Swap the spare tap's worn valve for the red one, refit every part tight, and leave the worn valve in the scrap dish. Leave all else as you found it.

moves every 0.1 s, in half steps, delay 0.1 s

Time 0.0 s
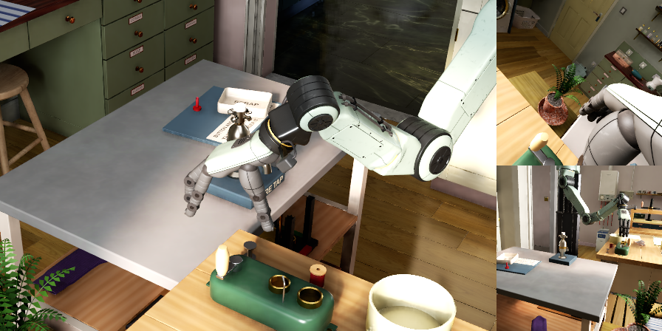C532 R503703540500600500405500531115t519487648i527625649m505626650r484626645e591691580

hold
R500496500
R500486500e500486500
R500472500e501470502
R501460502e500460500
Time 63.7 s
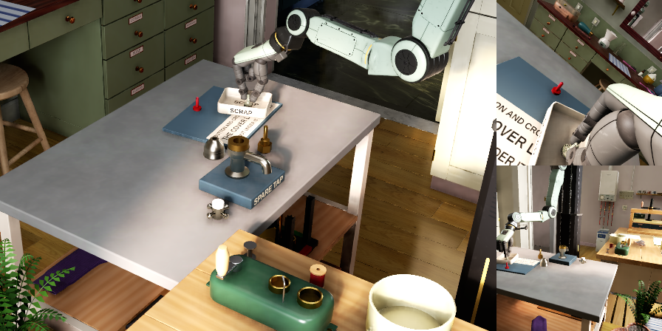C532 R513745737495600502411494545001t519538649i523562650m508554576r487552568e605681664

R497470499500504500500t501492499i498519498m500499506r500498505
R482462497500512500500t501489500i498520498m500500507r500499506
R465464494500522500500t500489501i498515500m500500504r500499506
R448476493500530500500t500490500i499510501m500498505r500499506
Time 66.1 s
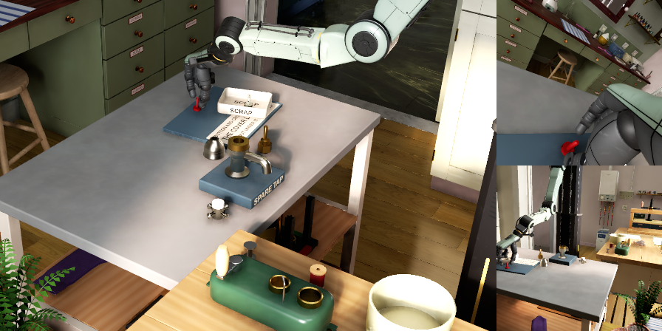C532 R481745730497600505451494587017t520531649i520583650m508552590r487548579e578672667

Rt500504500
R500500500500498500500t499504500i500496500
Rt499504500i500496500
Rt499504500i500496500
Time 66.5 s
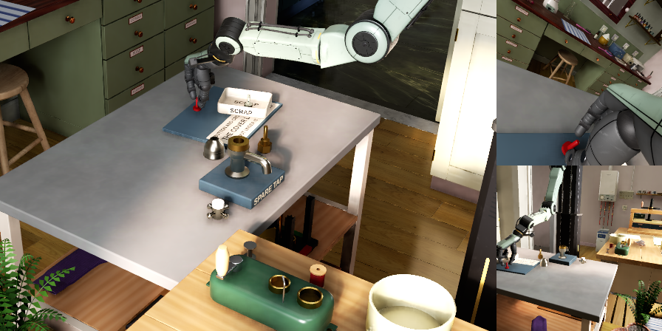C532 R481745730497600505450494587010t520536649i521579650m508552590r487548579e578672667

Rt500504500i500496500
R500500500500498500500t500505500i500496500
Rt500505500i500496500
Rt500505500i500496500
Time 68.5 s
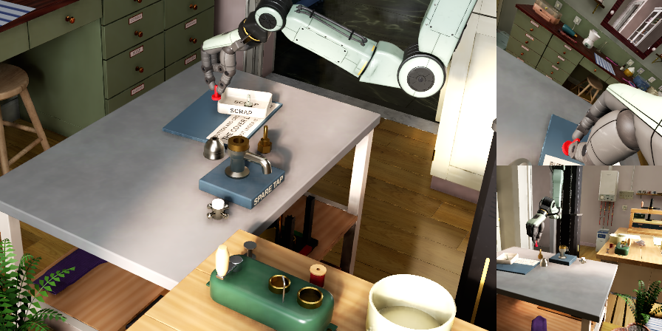C532 R495715687495600504424493564000t519547648i522569650m508553577r487550569e604683650

R531486407499482498500t502509497r500502499
R531492407497482499500
R530498410497482499500
R527502416499484498500
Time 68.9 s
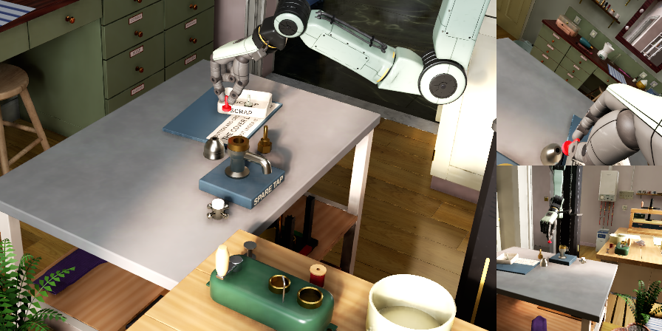C532 R502712666494600504416493553000t519547648i522569650m508554576r487552567e613684646

R522506427499486498500
R518510436497488499500
R515514450497490499500
R514520463499492498500
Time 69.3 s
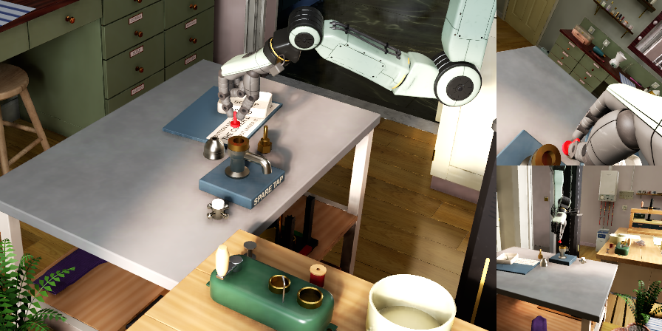C532 R506714651495600503411494545000t519547648i522569650m508554576r487552567e620685645

R508522479500494500500
R502520492
R500514500
R501504502497500499500
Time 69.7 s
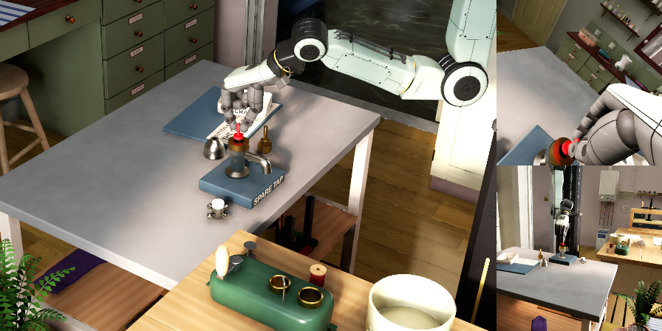C532 R508718647495600503409494541000t519547648i522569650m508554576r487552567e623685646

hold
hold
R499502498
R499504498
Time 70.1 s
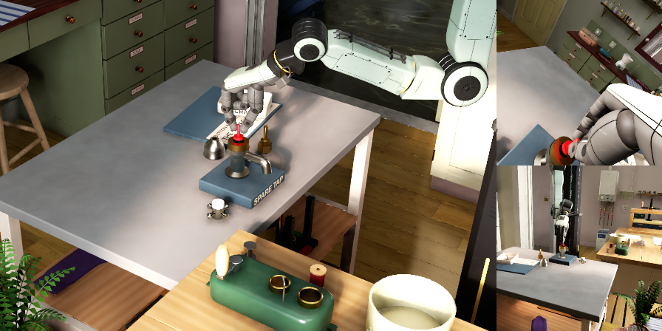C532 R508718647495600502409494541000t519547648i522569650m508554576r487552567e623685646

R500506500
R500508500
R500508500
R502508499
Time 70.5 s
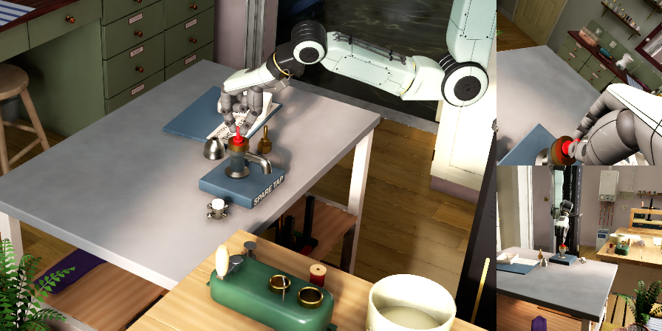C532 R508720647495600502409494541000t519547648i522569650m508554576r487552567e623685646

R502506499
R500502500
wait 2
R500504500
R500508500
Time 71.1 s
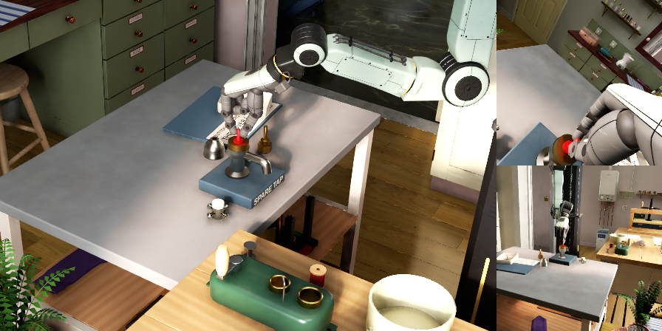C532 R508721647495600502409495541000t519547648i522569650m508554576r487552567e624685646

R500510500
R500508500
R500506500
hold
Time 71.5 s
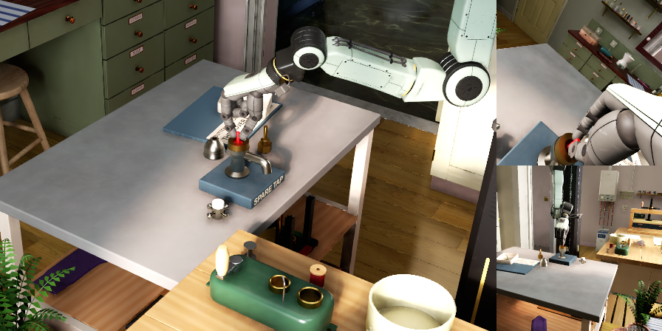C532 R508723647495600502409494541000t519547648i522569650m508554576r487552567e624685646

hold
Rt501504499i500496499
R500500500500498500500t500501500i500499500
Rt500499500i500501500
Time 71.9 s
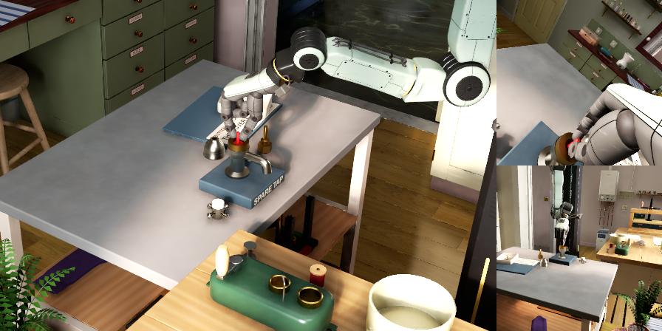C532 R508723646495600502409494541000t519547648i522569650m508554576r487552567e624685646

hold
Rt500499500i500501500
R500498500500498500500i500501500
R500486500t500495500i499505500m500500501r500500501
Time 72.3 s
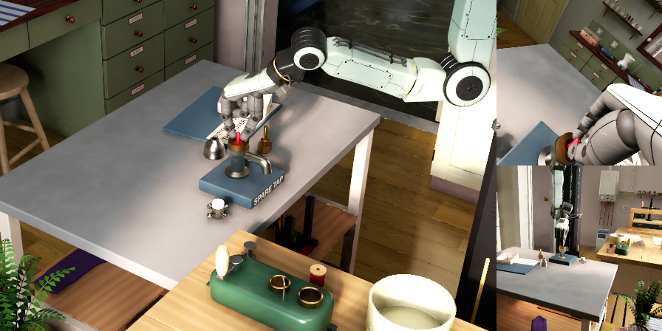C532 R508723646495600502409494541000t519545648i522570650m508554576r487552567e624685646

R499472503500498500500t501490500i499509500m500501504r500498505
R503462508500490500500t500487500i498511500m500500506r500499506
R505462516500478500500t500487500i498511500m500499509r500499506
R511472529499470498500t500488500i499511500r500499506
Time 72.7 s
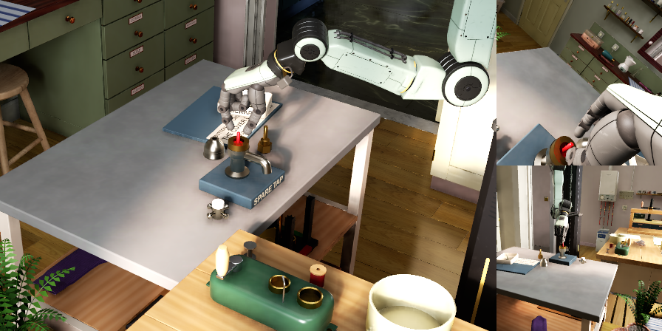C532 R508718647495600502407494537012t519536649i520579650m508554580r487551572e624685646

R516484540498468497500t500489500i499511500m500500503r500498505
R518492543498466497500t500489500i500511500m500500503r500498504
R518496543499466498500t500489500i500511500r500499502
R517500541499466498500t500490500i500509500m500499503
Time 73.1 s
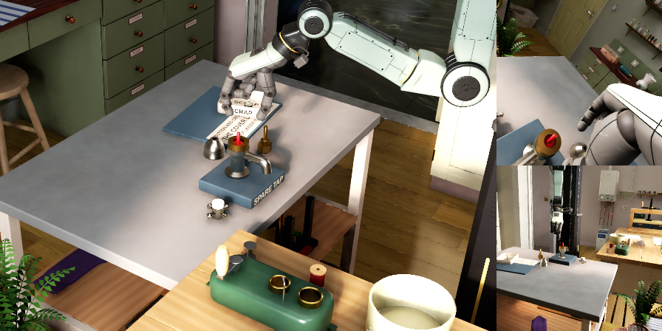C532 R512713655496600499401496513033t519521649i519593650m508553587r487549579e625685645

R517502541501464497500i500504500
R516506544501464497500
R515510542498466497500
R516516540498466497500
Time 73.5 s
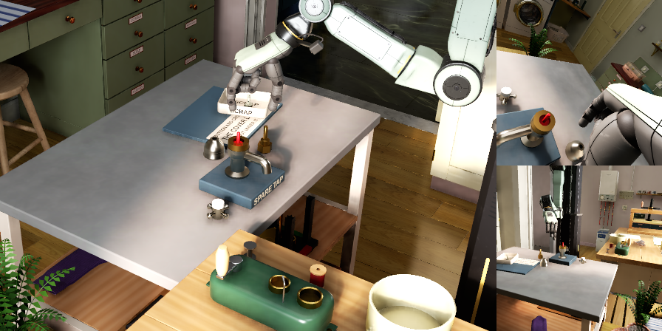C532 R516714664497600498401497486046t519511649i519601650m508552590r487548579e623685646

R516520540501464497500
R514524536501466497500
R513526535498466497500
R513530532498466497500
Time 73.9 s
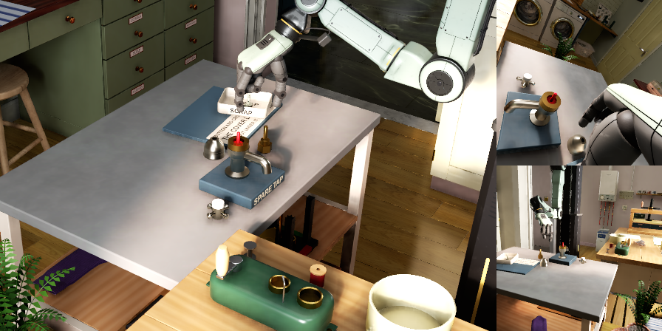C532 R519718673500600497409499460046t519511649i519601650m508552590r487548579e616684649

R511530531499466498500
R511532529501464497500
R512534526501466497500
R510534522499470498500
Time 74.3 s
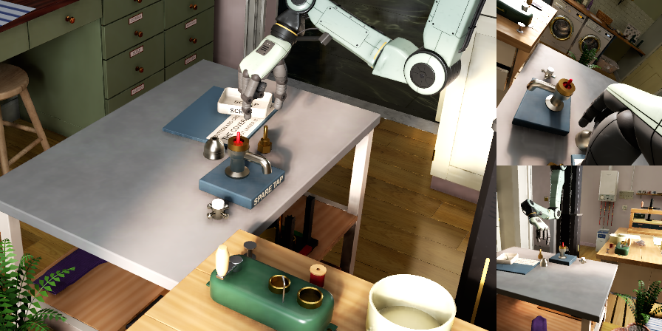C532 R522725679502600496423499436046t519511649i519601650m508552590r487548579e609683655

R506528520499474498500
R502516511501484497500
R501504502
hold
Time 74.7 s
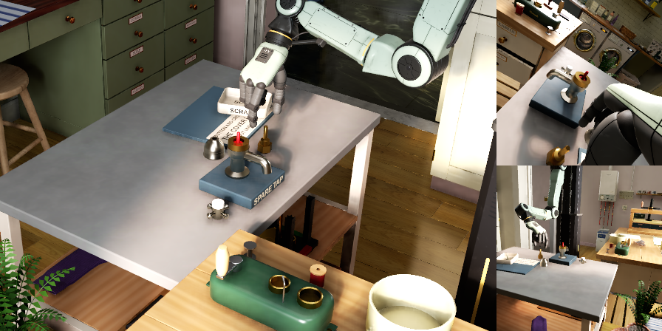C532 R524731684504600496436500423046t519511649i519601650m508552590r487548579e604682660

hold
R500518500500506500500t500503500
R500540500500510500500t500507500i500496500
R503554501500514500500t500510500i500492500
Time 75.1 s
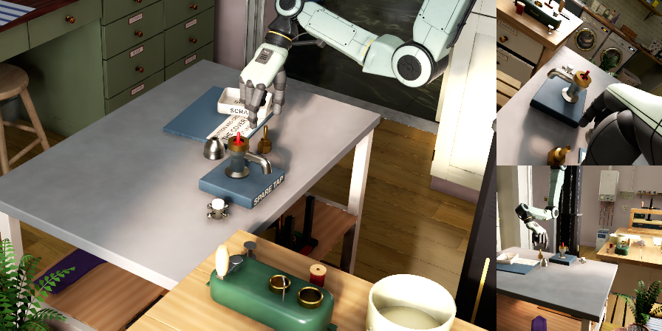C532 R524732683504600496435500424046t519512649i519601650m508552590r487548579e605682660

R503556501500516500500t500511500i500490500
R502552499500512500500t500511500i500490500
R500542500501506502500t500510500i500490500
R500532500t500509500i501489500
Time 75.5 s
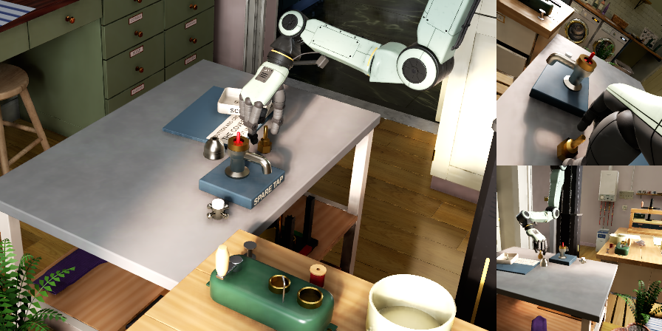C532 R524744683505600495428500431028t519524649i519590650m508552590r487548579e607683658

R500522500t501508500i501493500
R500512500t501497500i501493500
Rt501501499i501495499
R502500499500498500500t501508498i502489497m500500497r500500498
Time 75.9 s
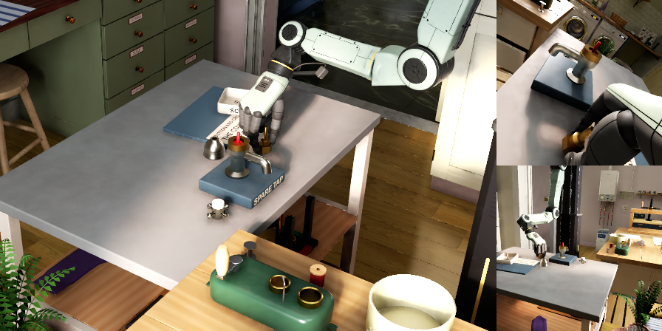C532 R524750683504600496427500431017t519531649i520582651m508552590r487548579e607683658

Rt501517496i502486496m500499496r500500496
Rt501518496i501486496
Rt501517496i501486496m500500496r500500496
R500500500500498500500t501511498i501490498m500500496r500500497
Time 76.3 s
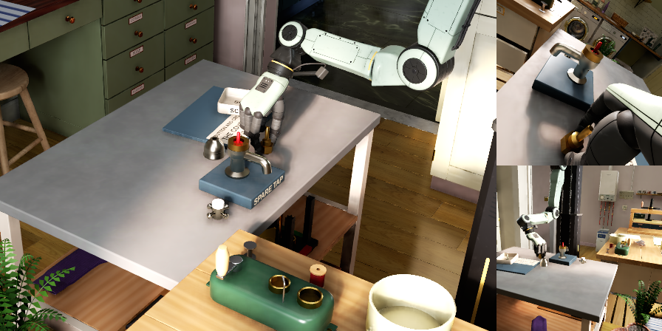C532 R524750683504600496428500431014t519532648i521579650m508551586r487548576e607683658

Rt501507499i501494499m500500496r500500497
Rm500500496r500501497
R498498501500498500500m500500496r500501497
R498486501m500500496r500501497
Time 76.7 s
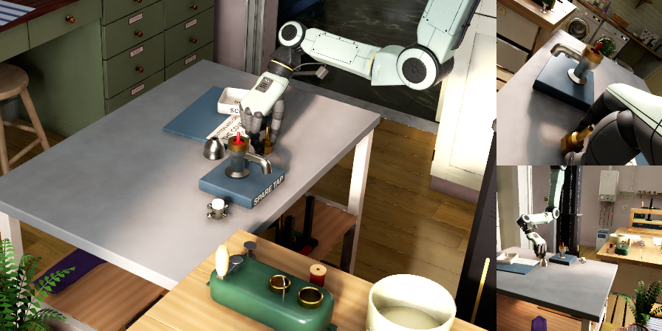C532 R524750683504600496429500430015t519531649i520579650m508552581r487549572e607683658

R499470498500498500500
R497452492500492500500m500501498r500501498
R494436487500486500500
R489420479500482500500t501508498i501493498m500502499r500502499
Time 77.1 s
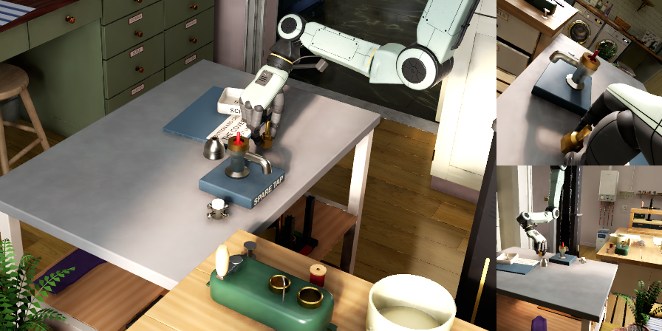C532 R524744683504600496431500428015t519532649i520579650m508552577r487550569e607683658

R486410471499478498500t501510498i501491498
R485410465499476498500t501511497i501489497
R480412458499476498500t501512497i502488497
R475422447499476498500t501514496i502486496
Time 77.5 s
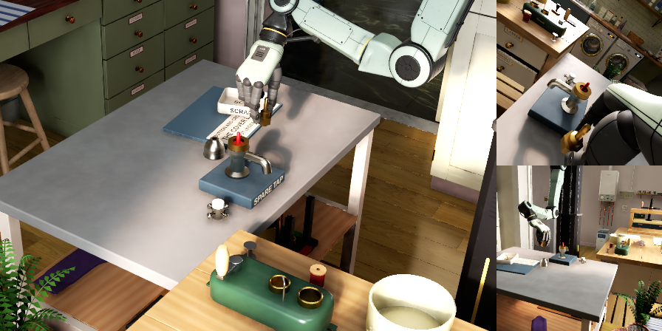C532 R521725677504600497443500417015t519532648i520579650m508554576r487552568e602682659

R472434435499476498500t501515496i502484496
R469458425497478499500
R466478424497480499500t501516496
R469494430497482499500
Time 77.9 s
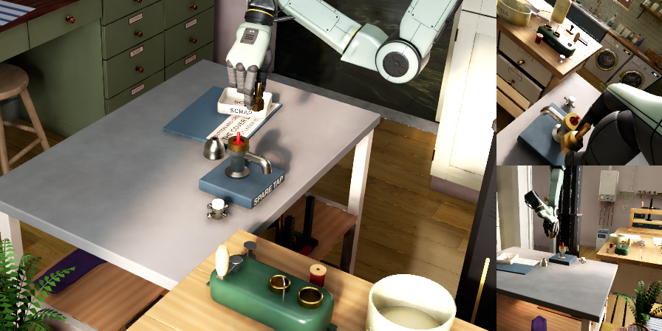C532 R515711663505600498459501409014t519533648i520579650m508554576r487552568e594679659

R473504439498484501500
R479514452498488501500
R483518463498490501500
R492520479498492501500
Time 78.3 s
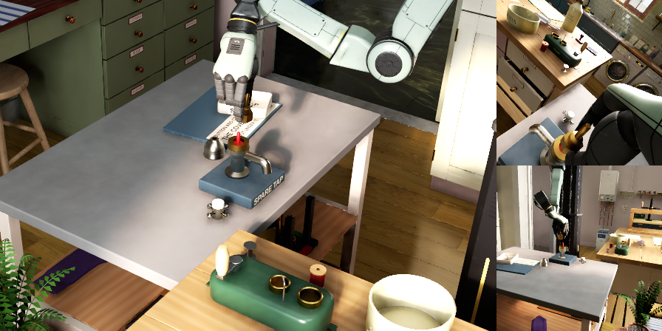C532 R509711649506600499471500404014t519533648i520579650m508554576r487552568e588678656

R497518492
R499512498
R500504500500500500500
hold
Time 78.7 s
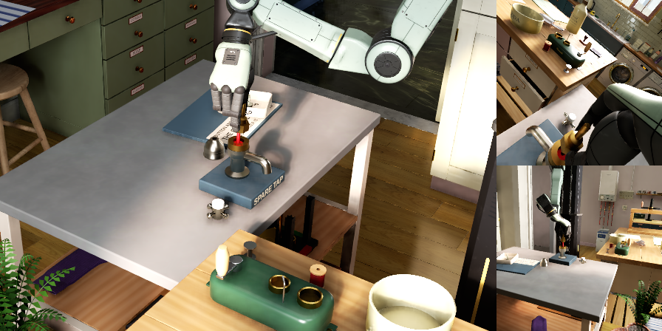C532 R507715646506600498474500403014t519533648i520579650m508554576r487552568e587678656

hold
R495498503494500494500
R490498506490500488500
R492500505492500491500
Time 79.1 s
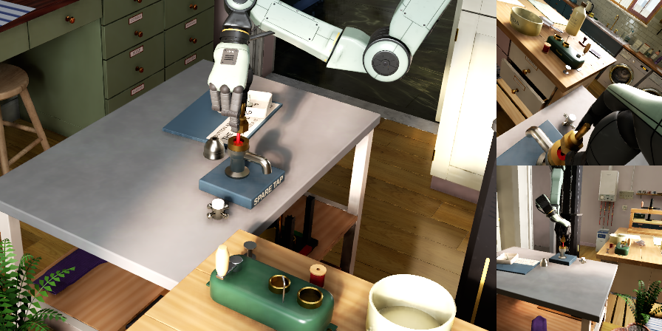C532 R507715647509599495474498403014t519533648i520579650m508554576r487552568e586677656

R497500502
hold
hold
hold
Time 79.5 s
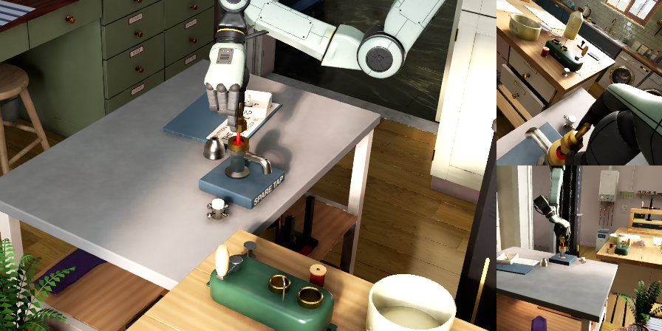C532 R506715647512599493474496403014t519533648i520579650m508554576r487552568e583676658

hold
R498502501
R498504501
R500506500
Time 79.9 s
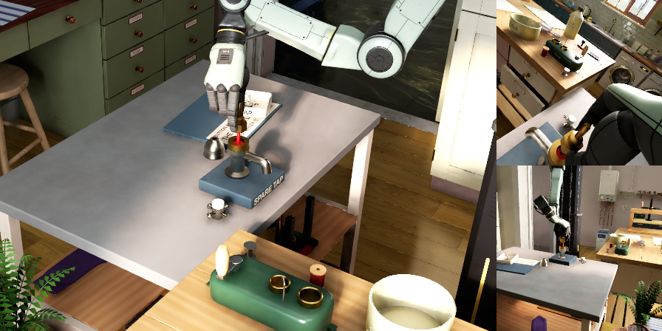C532 R506716647511599493474496403014t519533648i520579650m508554576r487552568e583676658

R502508499
R502514499
R500518500
R500518500
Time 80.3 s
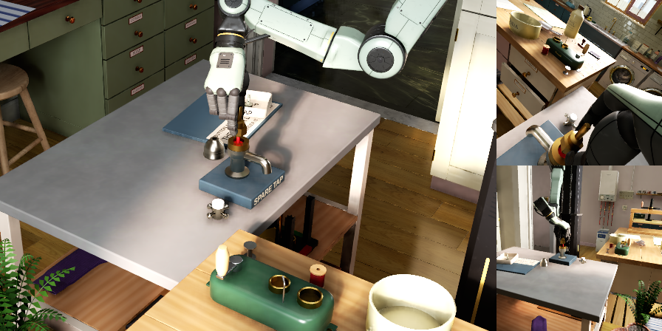C532 R506718647512599493474496403014t519533648i520579650m508554576r487552568e584676657

R500514500
R500512500
R500510500
Rt503516496i503484495
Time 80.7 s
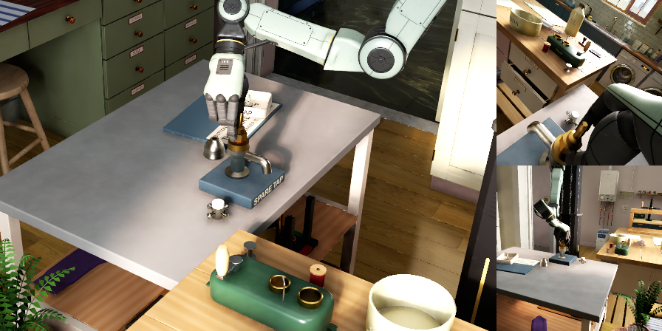C532 R506722647511599493474496403013t518534648i520578650m508554576r487552568e584676657

R503502501
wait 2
R506502498504508502500
R511502498506516506500
R512502497507520507500
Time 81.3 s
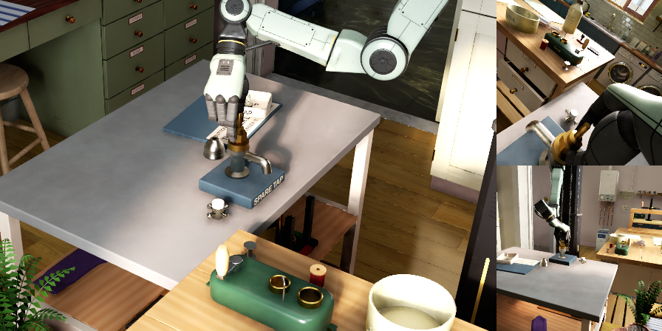C532 R506722647510599494470498405013t518534648i521578650m508554576r487552568e585677657

R514502496507524507500
R512502497504548502500t507515497
R509504499502572499500
R511502498500578500500
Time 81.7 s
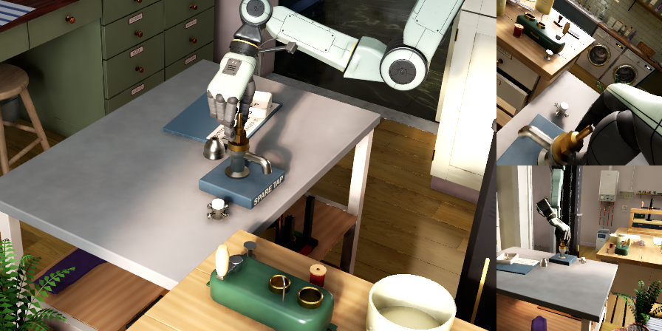C532 R506722647505600496443500418013t515534648i521577650m508554576r487552568e596681654

R511502498500578500500
R510504496500574500500t509516496i502485496
R508504495500570500500
R507502493500566500500
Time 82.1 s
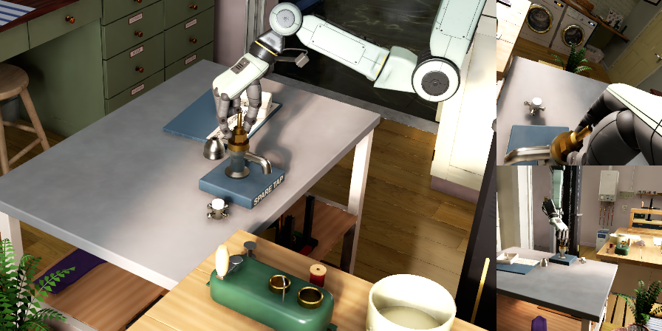C532 R507722648502600494407500462013t516534648i521578650m508554576r487552568e612684648

R506502491501562502500
R505504492501558502500
R504502491500558500500
R504502491500558500500
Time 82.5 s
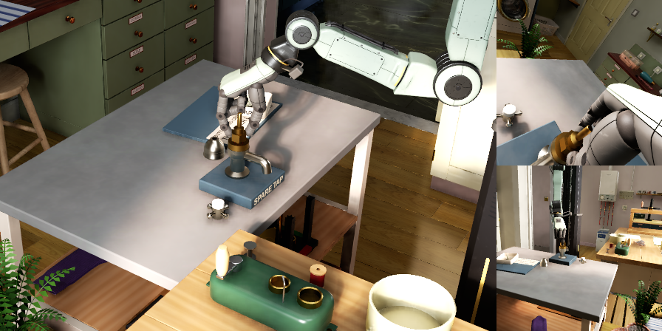C532 R508722648499600494400500508013t517534648i520578650m508554576r487552568e621685646

R501502490500556500500
R501502490500558500500t509516496
R499502491500560500500
R498502489500562500500
